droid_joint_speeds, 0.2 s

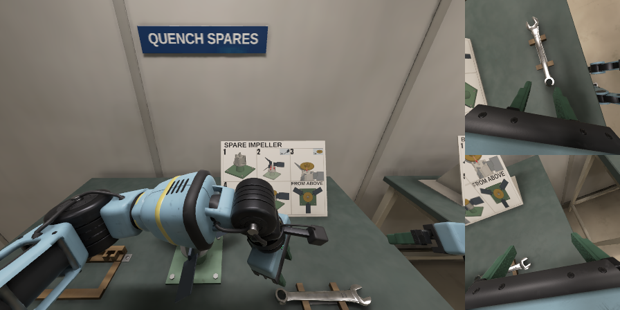R joints 62 71 -22 128 -117 87 42, 488 -376 184, 57 0 -82, 0 -100 0, 110. L joints 105 14 -79 108 -104 80 -22, 427 -74 130, 11 -36 -92, -90 35 -25, 44. Torso joints 424. Base. Head 7 27. Camera 196 11 522, 88 11 -45, 12 -99 0

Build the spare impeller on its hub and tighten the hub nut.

[0.00, 0.00, 0.00, 0.00, 0.00, 0.00, 0.00, 0.00, -0.33, -0.41, 0.02, -0.38, -0.37, -0.36, 0.96, 0.60, 0.000, 0.000, 0.000, 0.00, 0.00, 0.00]
